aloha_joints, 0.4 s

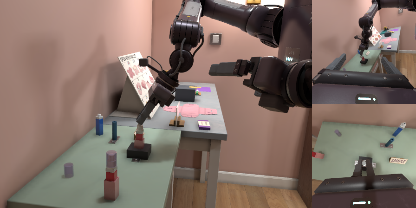R joints 115 43 -124 123 -61 -26 -9, 499 -178 115, 53 -5 -84, -10 -99 0, 12. L joints -23 41 34 143 -62 29 -145, 341 120 278, 29 -95 -13, -90 -22 -37, 110. Torso joints 741. Base. Camera 579 622 359, -15 -96 -24, -99 15 3
[-0.407, 0.713, 0.591, 2.497, -1.085, 0.502, -2.538, 1.00, 2.005, 0.750, -2.173, 2.154, -1.072, -0.458, -0.155, 0.11, 0.741, 0.000, 0.000, 0.000]

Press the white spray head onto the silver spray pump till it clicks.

[-0.410, 0.711, 0.596, 2.501, -1.086, 0.504, -2.536, 1.00, 2.013, 0.753, -2.163, 2.150, -1.084, -0.423, -0.158, 0.24, 0.741, 0.000, 0.000, 0.000]
